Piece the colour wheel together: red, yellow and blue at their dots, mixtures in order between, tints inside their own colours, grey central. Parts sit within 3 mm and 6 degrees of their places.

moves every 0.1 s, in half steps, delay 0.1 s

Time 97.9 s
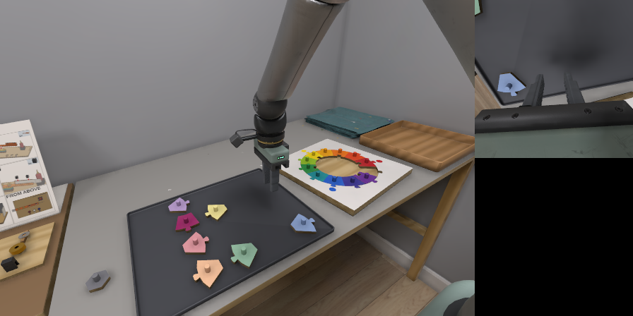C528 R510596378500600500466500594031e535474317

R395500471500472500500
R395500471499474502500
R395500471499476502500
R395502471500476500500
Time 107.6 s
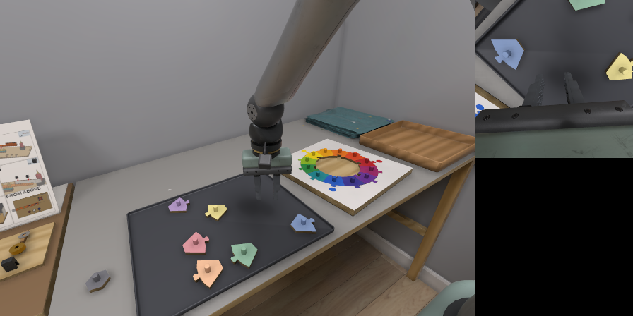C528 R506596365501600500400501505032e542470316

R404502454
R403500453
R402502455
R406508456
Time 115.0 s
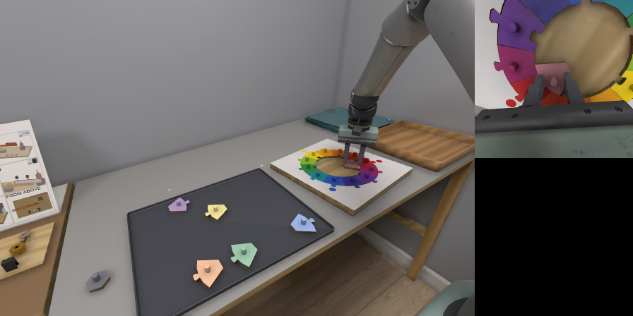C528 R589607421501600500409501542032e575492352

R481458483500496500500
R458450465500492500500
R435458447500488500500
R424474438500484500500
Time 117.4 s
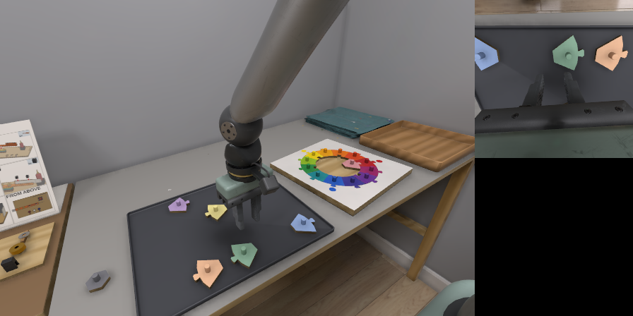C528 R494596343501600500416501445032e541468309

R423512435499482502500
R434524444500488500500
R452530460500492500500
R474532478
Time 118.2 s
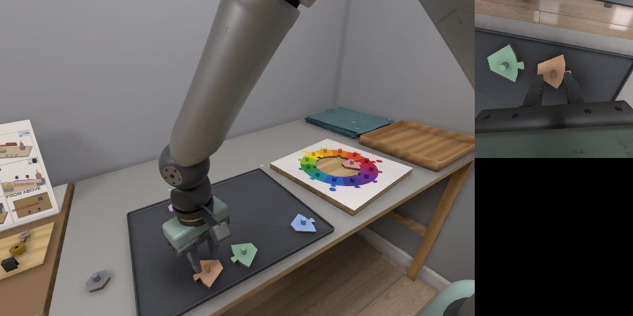C528 R473604326500600500426500433032e527474307

hold
R500514500
R500526500500500500492
R500526500
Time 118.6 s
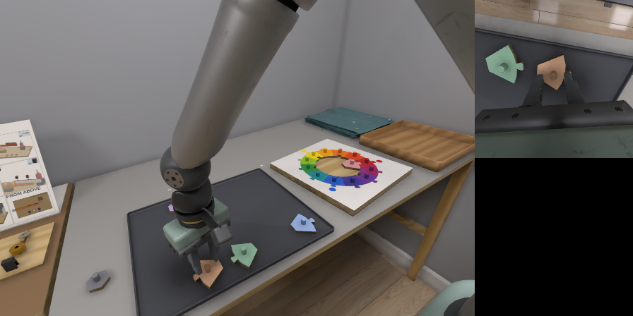C528 R473606326500600500426500433031e526475308

R500518500
hold
hold
R502500501500500500476
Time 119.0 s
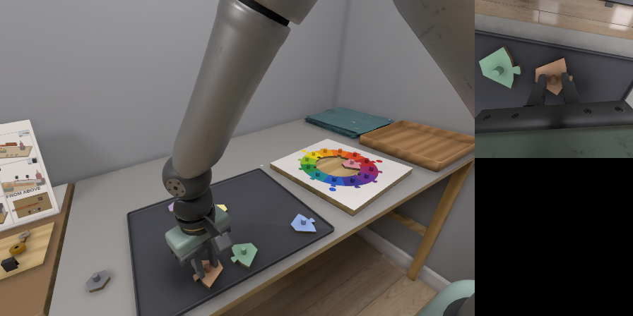C528 R473609326500600500426500433024e524477309

hold
hold
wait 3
R501482503
R508464508500502500500
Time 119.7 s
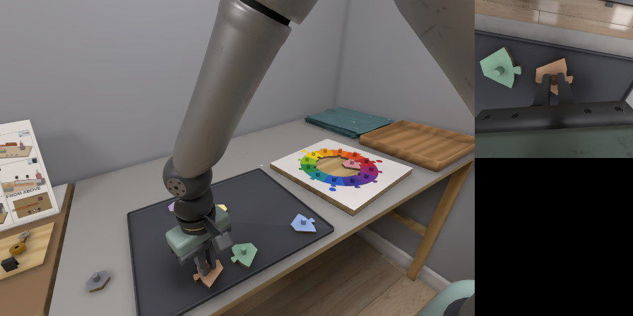C528 R473609327500600500426500433011e524477309

R526448526500510500500
R544444544500520500500
R562458560500530500500
R575478570498536499500
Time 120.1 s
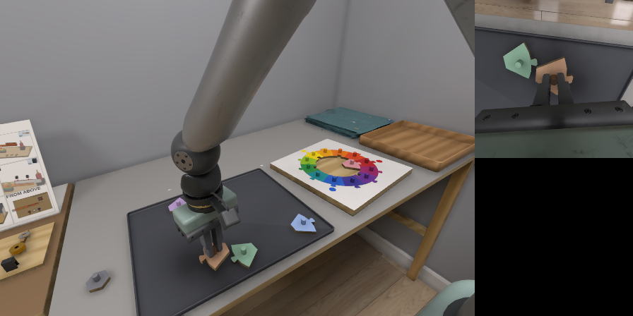C528 R479599332500600500421500439011e532471307

R576492577498542499500
R577498575500548500500
R579500576501552498500
R578500578501556498500
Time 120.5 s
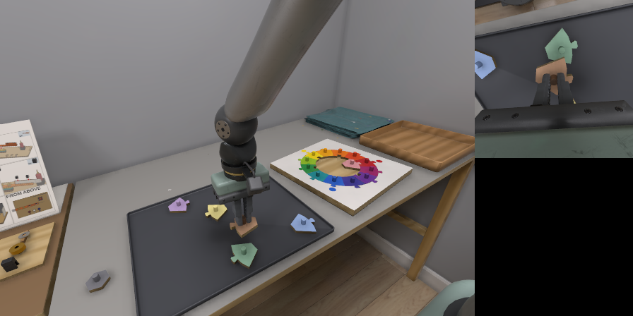C528 R495596348500600499406499467011e541468311

R576500577502558501500
R579500576502560501500
R579500576500562500500
R577502575500564500500
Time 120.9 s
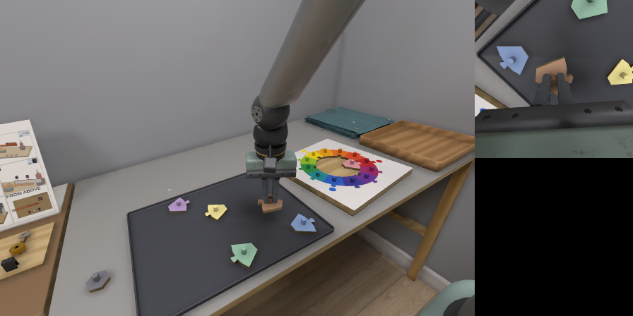C528 R513596365499600500401499511011e546469315

R577500575501564498500
R579500576501564498500
R576500577500564500500
R578500578500564500500
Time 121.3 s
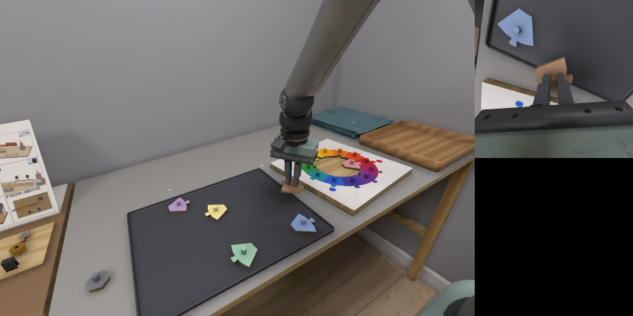C528 R530596381500600500418500557011e548471322

R579500576500562500500e517522542
R577500575500562500500
R577500575502560501500
R577500575503556499500
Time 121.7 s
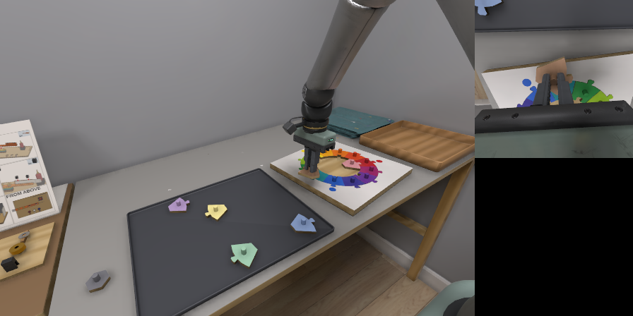C528 R547596398500600499454500589011e551476332

R579500576501552498500
R579502576500550500500
R577504575500546500500
R575506575500542500500
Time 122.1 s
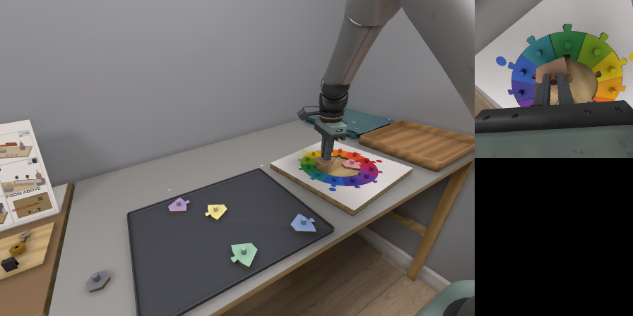C528 R565596415500600500493500600011e554485342

R567516567503534499500
R557526556503524499500
R537530535500514500500
R518528518500506500500
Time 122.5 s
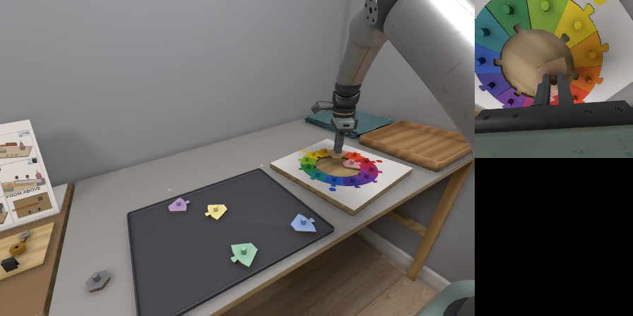C528 R580599429500600500519500598011e559496354

R504516506
R500506500
hold
hold
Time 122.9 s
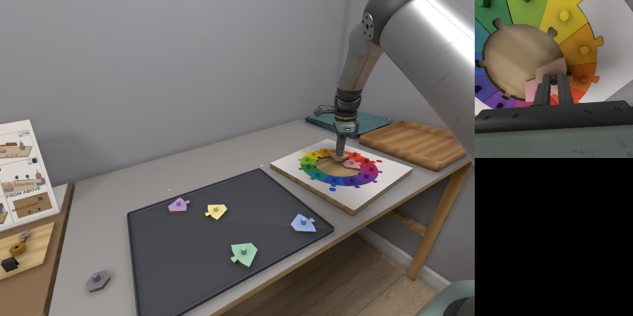C528 R582603432500600500522500598011e561500356

R500504500
R502508501
R502512501
R500512500
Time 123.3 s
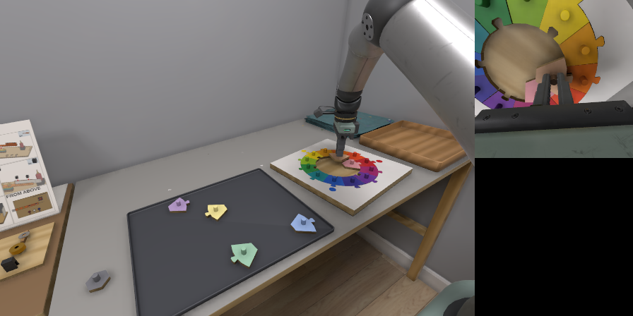C528 R582604432500600500522500598011e561500357

R500512500
R500510500
R500506500
hold
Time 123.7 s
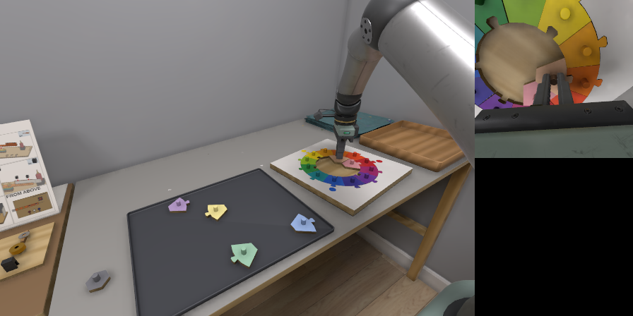C528 R582607432500600500522500598011e561501357

hold
R500502500500500500521
hold
hold
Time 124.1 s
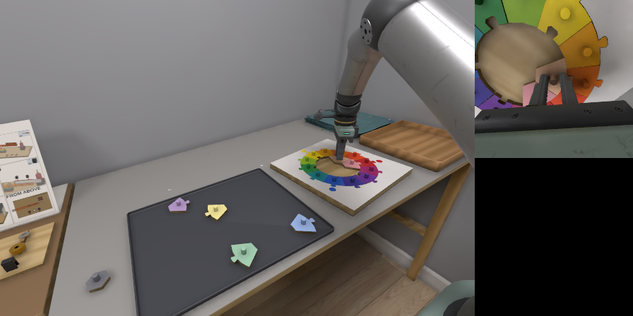C528 R582607432500600500522500598031e561501358

hold
R500496500
R496482498
R490466494500498500500
R465454479500492500500
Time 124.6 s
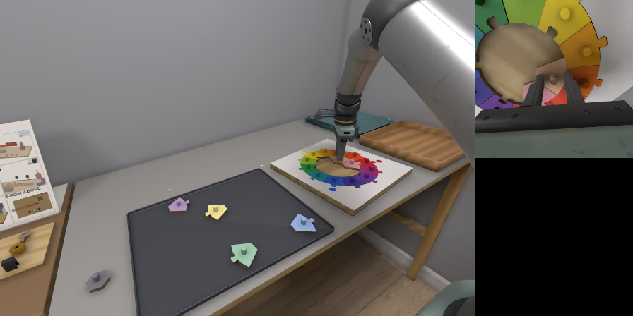C528 R582606432500600500522500598032e561501357

R442454467500484500500
R420466458500476500500
R412484452500470500500
R409494449500466500500
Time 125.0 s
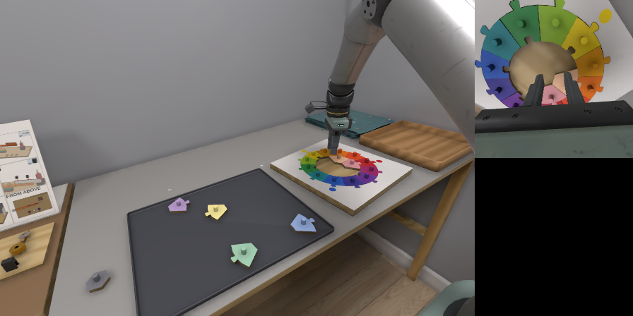C528 R570597425500600500511500599032e555491349

R407498448500464500500
R408500451500460500500
R406500450498458499500
R409500449498456499500
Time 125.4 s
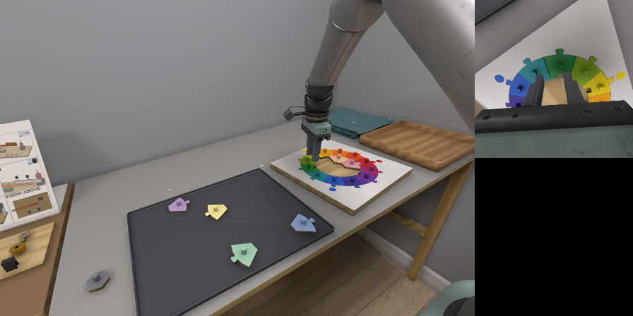C528 R550596414500600501483499598032e548485340

R407500448499454502500
R407500448499454502500
R409498449500454500500
R409500449500454500500
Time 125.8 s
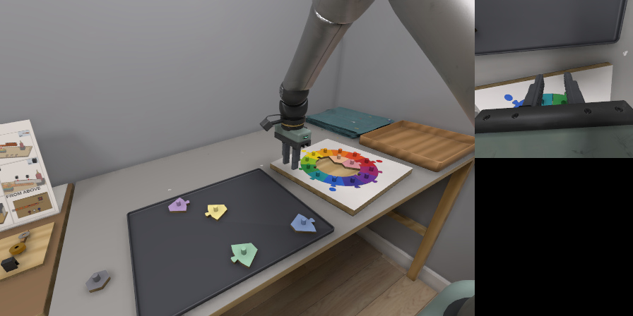C528 R529596403500600500450500587032e542481333

R408500451500454500500
R408500451498454499500
R407500448498456499500
R409500449500460500500
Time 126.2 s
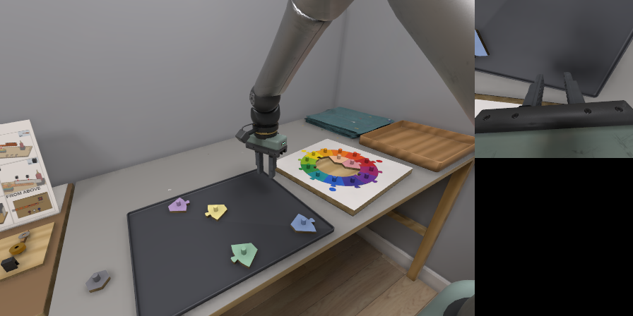C528 R509596392500600500423500564032e537480328

R407500448500462500500
R406504450500466500500
R410508451500470500500
R421518456499476502500
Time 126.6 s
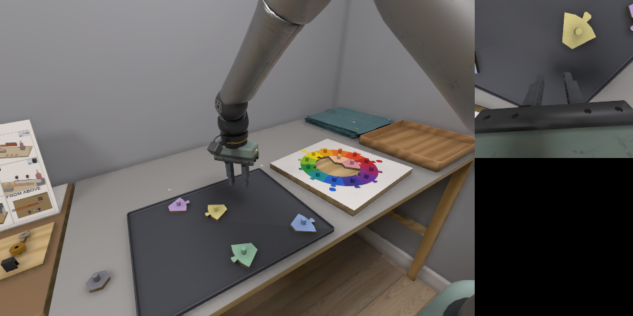C528 R488596381500600500408500539032e529481323

R435528464499482502500
R459532479500490500500
R482530490500496500500
R494516498
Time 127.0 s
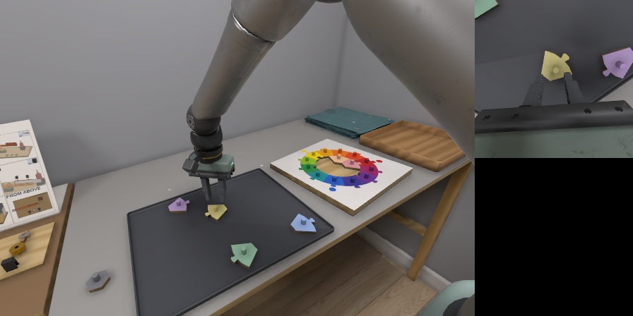C528 R474601373500600500403500526032e522485322

hold
R500500500
hold
R500502500
R500514500
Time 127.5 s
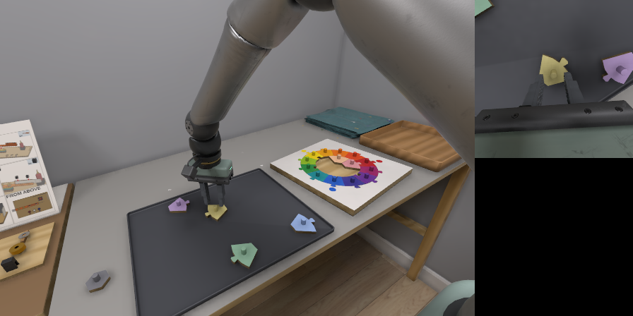C528 R474604373500600500403500525032e521487323

R500526500500500500492
R500526500
R500518500
R500510500
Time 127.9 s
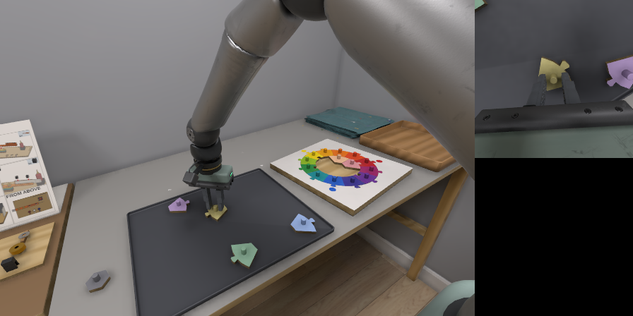C528 R474608373500600500403500525024e520489324

hold
hold
R500498500500500500476
hold
R500500500
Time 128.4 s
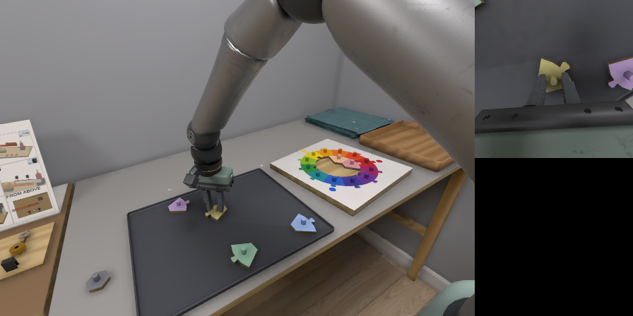C528 R474609373500600500403500525012e519489325

hold
hold
hold
R504482502
R508462506500502500500
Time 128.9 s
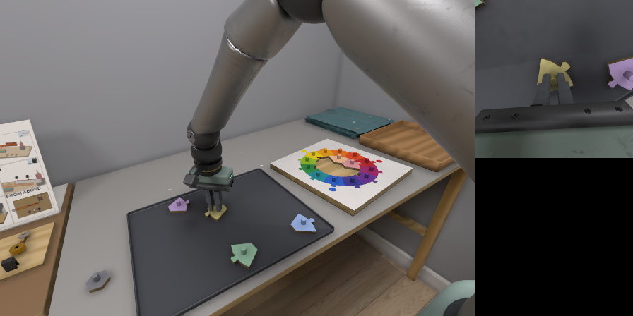C528 R474609373500600500403500525011e519489325

R529448519500508500500
R552446530500514500500
R575458544500524500500
R586476553500532500500
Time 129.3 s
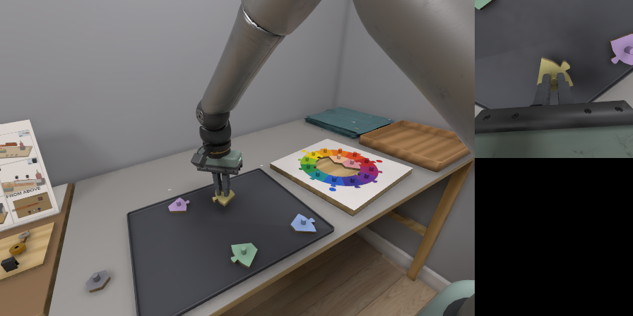C528 R482598378500600500406500533011e525483323

R589492557500536500500
R592498556500540500500
R592500556500544500500
R592500556500546500500
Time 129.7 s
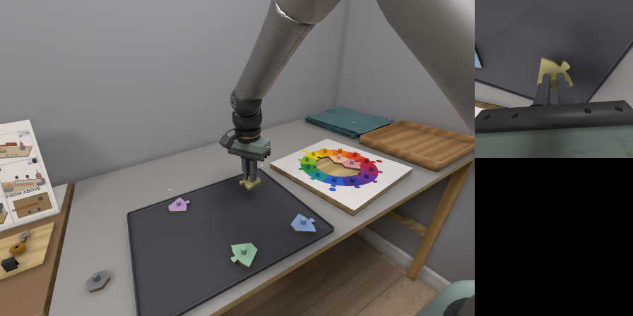C528 R502596390500600500419500559011e533481326

R590500555499548497500
R590500555501548498500
R592500556500548500500e530508532
R592500556500550500500e531512535
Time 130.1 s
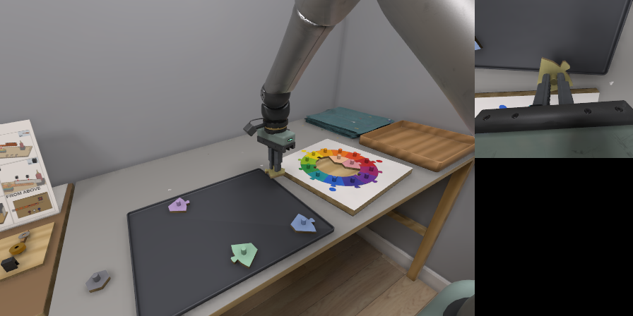C528 R522596402500600500445500584011e538482332

R591500557500550500500
R589500557500548500500
R592500556500544500500
R592502556502542501500
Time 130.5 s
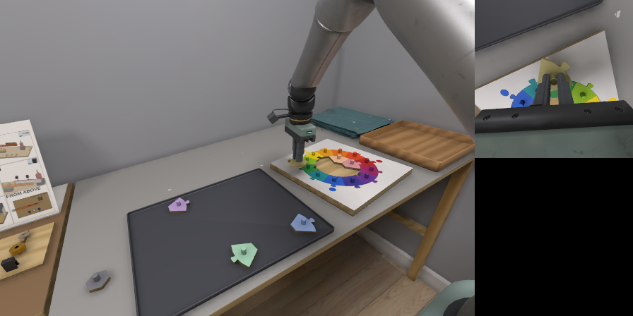C528 R542596414500600499480501598011e545485339

R592502556503538499500
R590506555501534498500
R578518548500528500500
R566528538500520500500
